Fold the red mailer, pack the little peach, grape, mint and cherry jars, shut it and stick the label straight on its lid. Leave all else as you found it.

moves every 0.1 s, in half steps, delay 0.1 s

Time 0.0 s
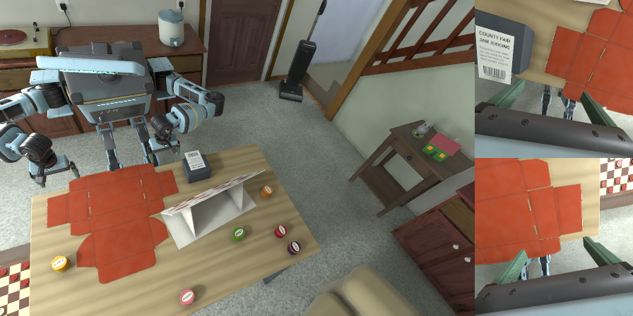C551 R358735385500600500411500454110e283691401 L452736428500600500411500454110e503693485

hold
R500494500e501508498 L500494500e500508498
R500480500e505514495 L500480500e497514495
R500466500e507512494 L500466500e495510495
R500454500498500500500e509502496 L500454500e490500494
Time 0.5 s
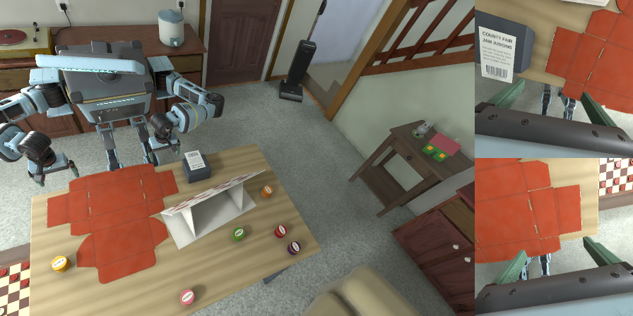C551 R358732385501600500411501454110e283693400 L452732428500600500411500455110e503695484

R500448500e512492497 L500448500498500499500e490490494
R500454500e510488498 L500454500e491486496
R500462500e508486500 L500462500500500500500e491484496
R500464500e506484500 L500464500e491482498
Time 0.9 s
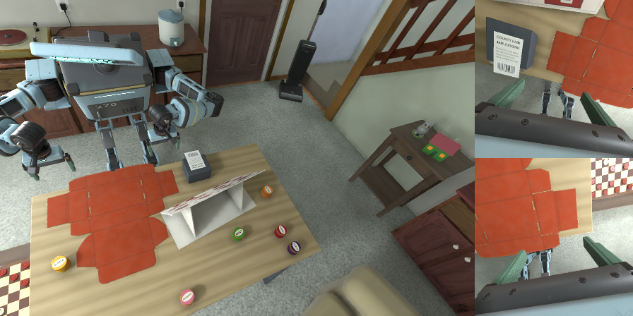C551 R358720385501600499411500454110e286691400 L452721428500600499411500455110e500692483

R500464500e507484502 L500464500e491480498
R500466500e509486502 L500466500e489482499
R500468500e509488504 L500468498e487486499
R500482500e507496504 L500482500e488496501
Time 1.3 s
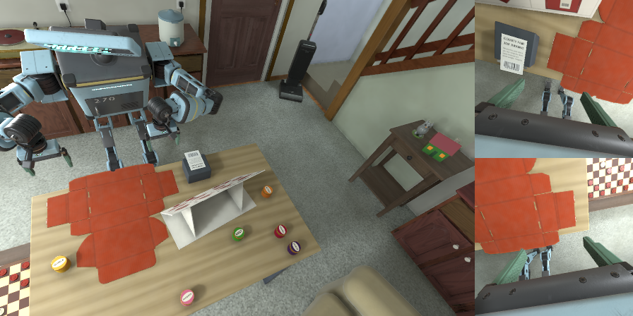C551 R358713385501600499411500454110e287688400 L452714428500600499411500455110e499689483

R500498500502500500500e507508502 L500498500502500501500e492510500
Re506512500 Le495512497
hold
hold
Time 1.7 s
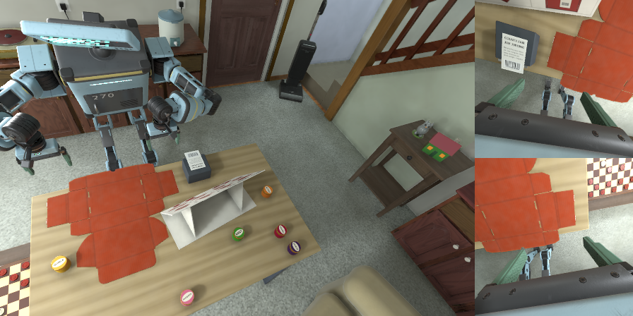C551 R358712385501600500411501454110e289689401 L452713428499600500411499455110e497690483

hold
B500499500
B500495500
B500489500
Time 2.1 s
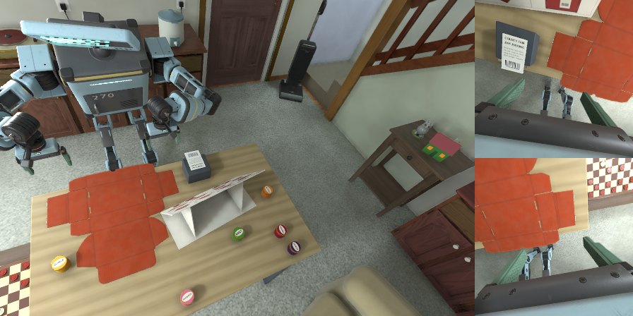C551 R358712385501600500411501454110e288689401 L452713428499600500411499455110e497690483

B500482500
R495500497500500500500 B500477500
R498500499 B501472500
B501469499
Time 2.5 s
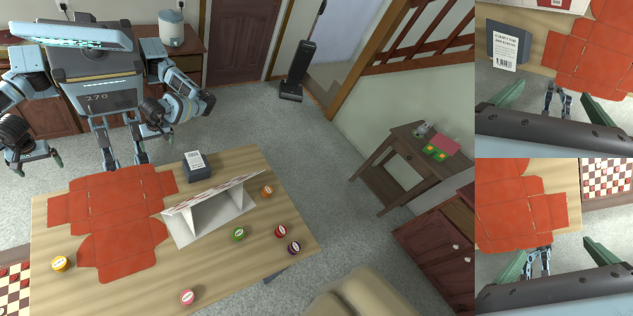C551 R350712381501600500411501454110e282689397 L445713424499600500411499455110e490689479

B500466499
B500466500
B500468500
B501471500
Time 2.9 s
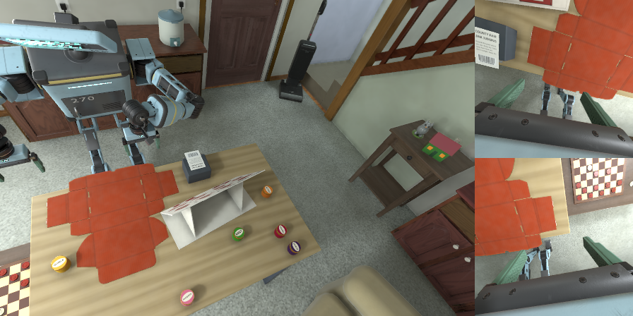C551 R335712373501600500411501454110e266689389 L430712416500600500411500455110e475689471

B501475500
B500480500
B500486499
B500493500
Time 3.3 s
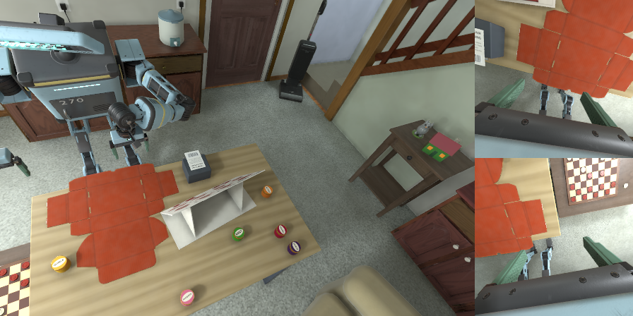C551 R328712369501600500411501454110e259689386 L422713412500600500411500455110e468689467

hold
hold
hold
hold
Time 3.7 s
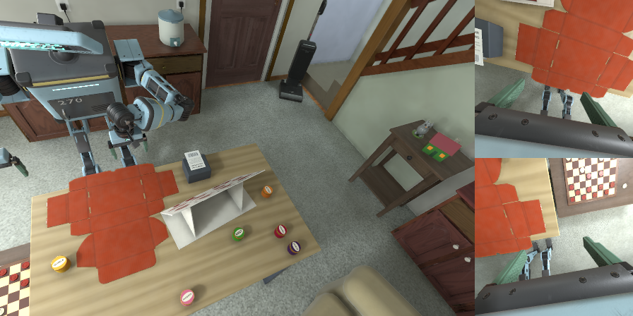C551 R327712369501600500411501454110e258689385 L422713412499600500411499455110e466689466

R504506501500500500460 L498504499500500500460
R539528509501502498460e515490492 L496528491499502502460e506498507
R577552518502502493460e530478486 L494552485497502505460e511492512
R592564522502502493460e545488482 L495562481498502507460e512490514
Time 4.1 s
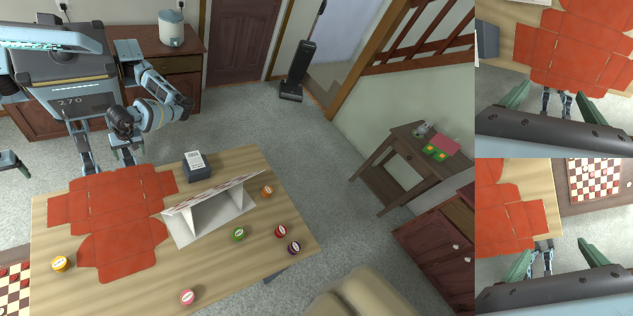C551 R333716370502600501411502455083e259688384 L421717410498600499410498455083e466689467

R593564524502502493460e557512482 L495562481498502507460e509494510
R593566524502504491460e564530484 L493564479496504507460e503510505
R592566522504504491473e567536489 L493564481496504507473e499528504
R592564522504502493500 L493562481498502507500e495534503
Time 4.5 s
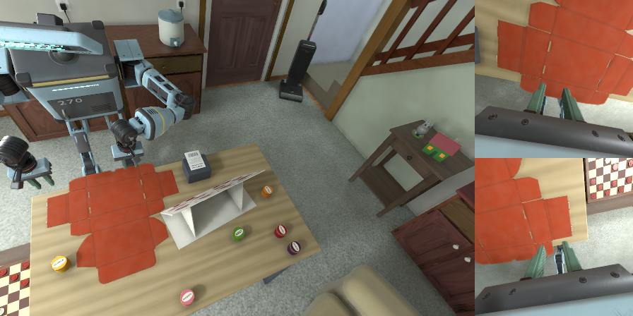C551 R353730376507600503410508457025e271690381 L420731406493600497410493457025e468689469

R593566524502502493500 L493562479498502507500e492534500
R593566524502502491500 L491564480496502507500e492540502
R592566522502504491500e574550508 L491564482496502507500e490546502
R592564522502504493500e576550514 L493562481496504507500
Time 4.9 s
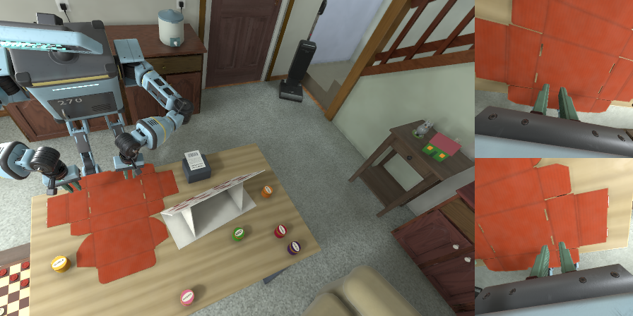C551 R373745381512599506410513459020e287698380 L418745401488599495410487459020e466697469

R586560522502502493500 L494558483498504507500
R553536514 L495536489
R517512504 L497512497498500500500
hold
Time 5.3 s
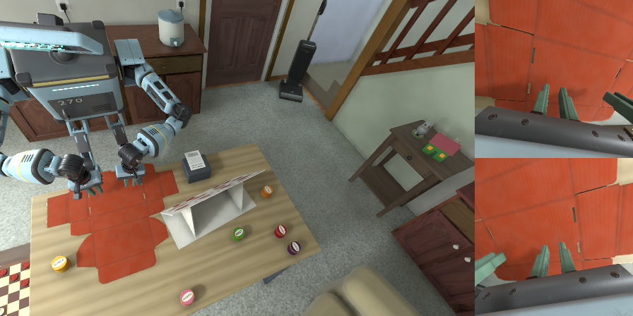C551 R388755385515599507410517461020e301706383 L417755398484598494409483461020e464704469

R498500500500500498500
hold
hold
R500534500500500500535 L499532494500498500535
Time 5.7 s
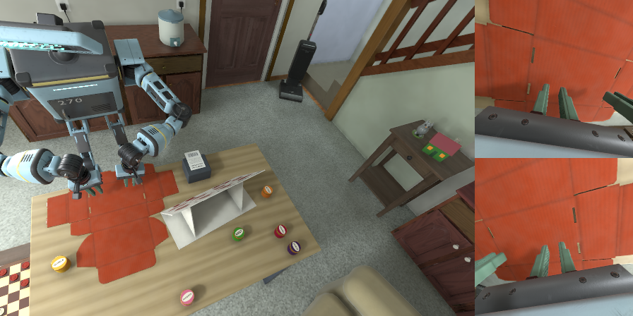C551 R387755385516598507410517461020e301707384 L417755398484598493409483461020e464704469

R500566502500498500500 L498564490
R499566502 L498564492
R500542498 L499540494
R493522489500496500500 L490520492500496500500
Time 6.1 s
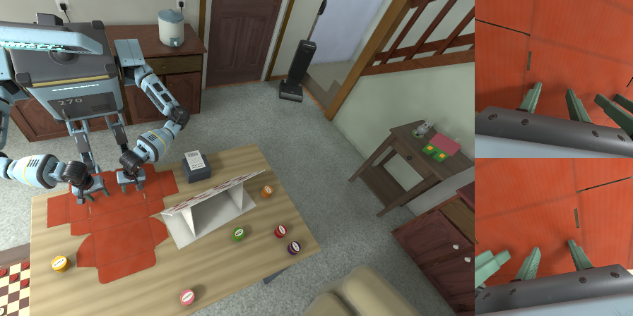C551 R387765386516598507410517460055e301712386 L416765396484598493410483460055e461709468

R486522477500494500500 L486518487500492500500
R479522466500494500500 L478518479500492502500
R476522463500492500500 L473518476501494504500
R481522472 L479518483499496504500
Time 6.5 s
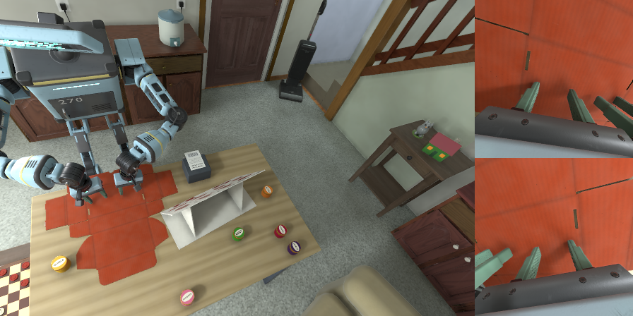C551 R385765382515599507412517455054e300711385 L414765394487599493412485455056e458709465

R489518482 L487514491
R493500489 L493496496
R492480484e492482492 L499476494
R486464454499500502500 L532462482500500502500
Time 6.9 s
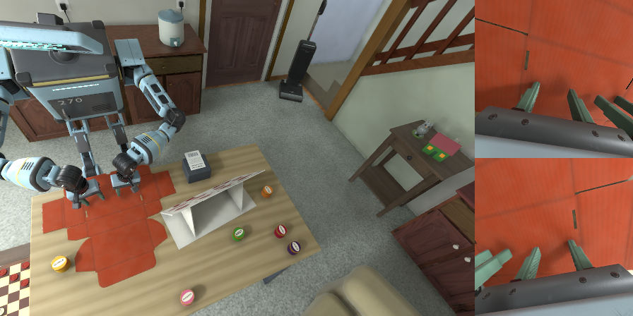C551 R384765380515599508412517455055e299711385 L412764392486599493412484455055e457709464

R479456425497500505500 L571456470503500495500
R471474402496500509500 L599474461504500491500e503462487
R467492387494500510500 L610492454504500491500e496466483
R465498379495500512500 L615500450506500490500
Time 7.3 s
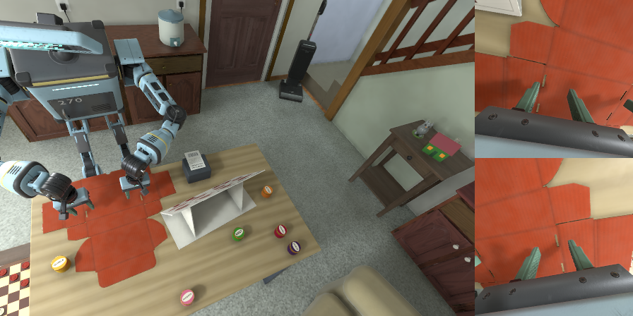C551 R378758359509599505411510455055e300703382 L432757384491599495412490454055e458701461

R468498388496500509500 L607500457505500488500
R481498431497500505500 L567498473
R495500479497500503500
hold
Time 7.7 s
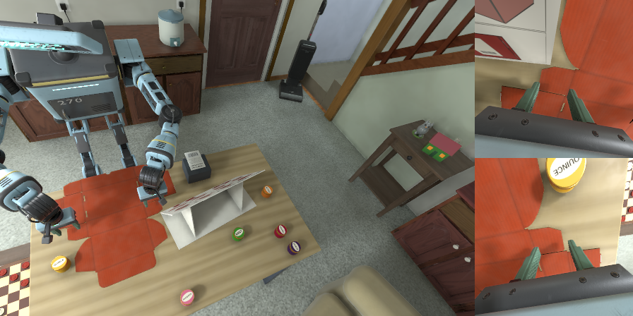C551 R374758343505600503411506455055e306699382 L447757379495600498411495454055e455699457

R500500502
L502502500
R503500503 L511502501500502500500
R504506507500502500500 L515506502
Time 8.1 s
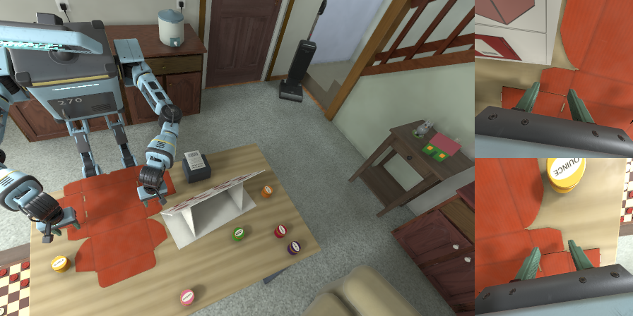C551 R375758343504600502411505455055e306699382 L448757379496600498411495455055e455699457

R504530507 L511528503500502500500
R500554502 L504554501
R500554500 L500554500
R500538500 L498538499
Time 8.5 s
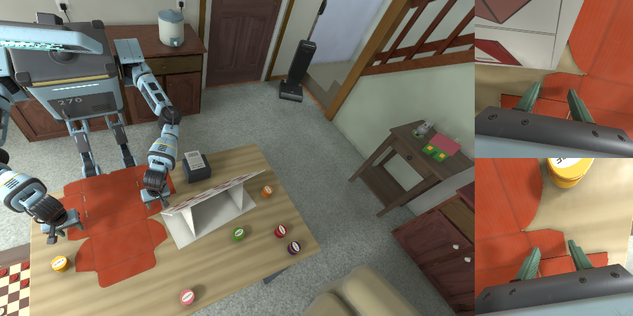C551 R375765344504600502411505455055e307702383 L450765379496600498411495455055e454701457

R500516500 L498518500
R500516500
hold
hold
R509512504 L491510496
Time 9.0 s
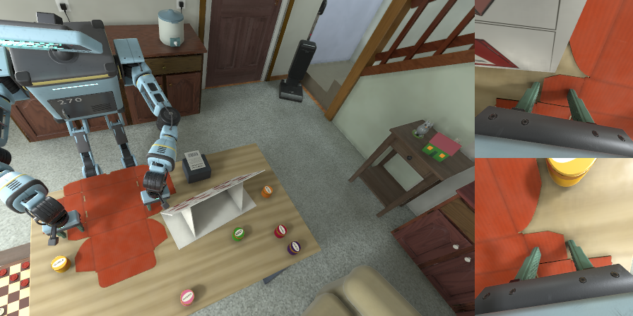C551 R375767344505600502411505455055e308704384 L450766379496600497411495456055e453703457

R516508508 L484506494
R516506508502500500500 L482504492500500502500
R510504506503500495500 L491502496499500504500
R507494504508500482500 L491492496492500518500
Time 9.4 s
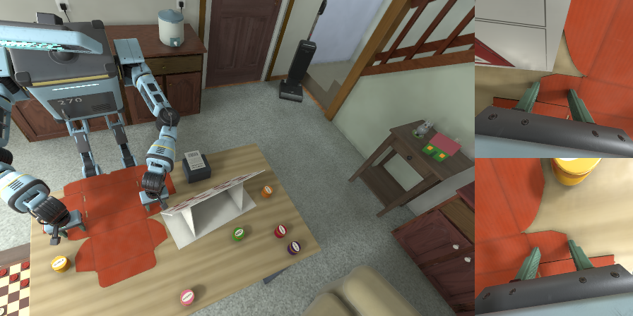C551 R376767345505600503410506456056e308704384 L448766378495600497411494455056e452703456

R507484504515500469500e459504492 L493482496485500531500
R510470506518498465500 L491470496483500537500e534502531
R512456507516498465500 L486458495484500535500
R524444513512500472500 L477444489486500526500
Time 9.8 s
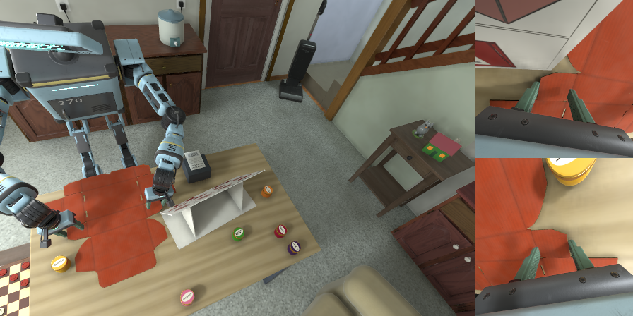C551 R376762345524596512414527457056e301705383 L448762378476596488414473457056e457704461

R537440517509500479500 L461440483490502519500
R559444529506498484500 L439444472494502516500
R575460535507498486500 L425460465495500514500
R584490541507498486500 L416490461493500514500
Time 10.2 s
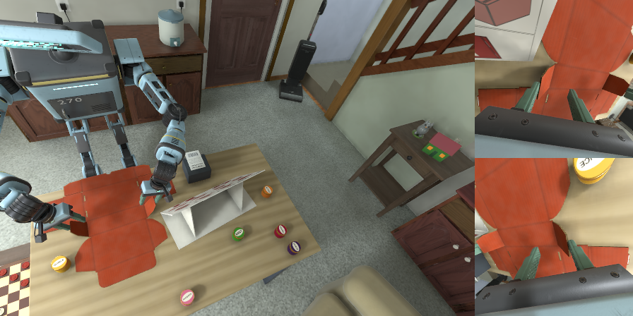C551 R384749348536592517418539459056e299703382 L441748375465592482418461459055e459701462

R582520539509498485500 L418518461494502516500
R566544531509500487500 L434542469494500516500
R551552522509500485500 L451550475494500516500
R537530517506500484500 L465532482491500515500
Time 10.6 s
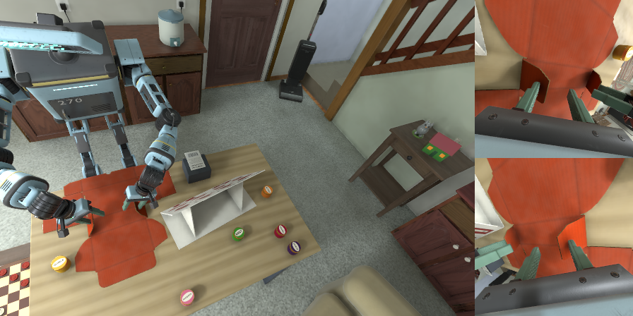C551 R399753356543587522422549461055e308706385 L426752367456587479422451461055e452704457

R525536516505500486500 L470536489493500514500
R514538507504500491500 L484538494496500509500
R509536502502500493500 L493534496497500505500
R504520501 L500520498
